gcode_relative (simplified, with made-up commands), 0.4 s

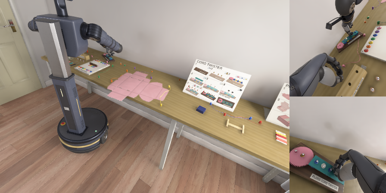R 582 -120 53, 0 0 -100, 67 -75 0, 0, tips 24 45 120, 23 55 123, 6 55 122, -10 43 56, -22 41 51. L 521 170 132, 0 0 -100, -70 71 -1, 19, tips 15 -30 125, 24 -63 125, 6 -64 126, -9 -41 62, -21 -39 57. Base. Camera -1021 -819 723, 80 12 -59, 20 -98 8

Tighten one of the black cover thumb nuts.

T1 G91 G1 X0.0 Y0.0 Z0.0 A0.0 B0.0 C0.0 S0.4
T1 M100 (thumb) -3.4 -7.0 3.8
T1 M100 (index) 0.9 3.3 1.5
T1 M100 (middle) 0.1 3.4 2.0
T2 G91 G1 X0.0 Y0.0 Z0.0 A0.0 B0.0 C0.0 S3.9
